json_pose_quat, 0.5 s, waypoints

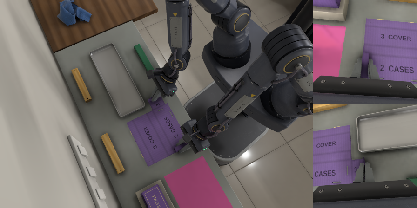R 431 -192 21, 51 -2 -86, -21 -97 -10, 2. L 477 32 17, 51 -10 -86, -20 -98 0, 15. Base. Camera 678 135 1021, -22 -28 -93, -78 62 0
{"right": {"position": [0.431, -0.192, 0.021], "rotation": [0.021, -0.958, 0.113, -0.262], "gripper": 0.002}, "left": {"position": [0.477, 0.032, 0.017], "rotation": [0.026, 0.959, -0.096, 0.266], "gripper": 0.015}, "base": [0.000, 0.000, 0.000]}

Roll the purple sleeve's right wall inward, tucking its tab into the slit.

{"right": {"position": [0.433, -0.186, 0.031], "rotation": [-0.040, -0.960, 0.096, -0.260]}, "left": {"position": [0.475, 0.034, 0.007], "rotation": [0.025, 0.961, -0.094, 0.261], "gripper": 0.012}}
